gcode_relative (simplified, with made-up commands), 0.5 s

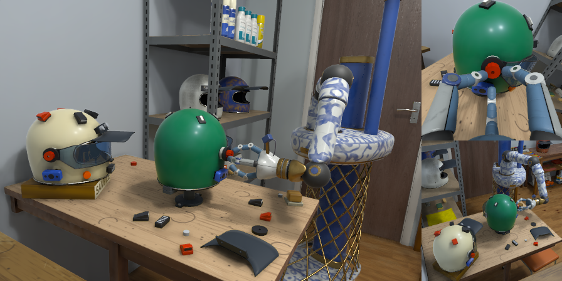R 619 19 181, 34 -94 -1, -91 -33 -24, 35, tips 0 -17 142, 25 15 147, -26 15 146. Base. Camera 1253 650 429, -63 -74 -21, -77 64 5

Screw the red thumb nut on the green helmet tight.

G91 G1 X3.0 Y0.7 Z3.5 A0.0 B0.0 C0.0 S43.5
M100 (thumb) 0.0 -9.3 2.3
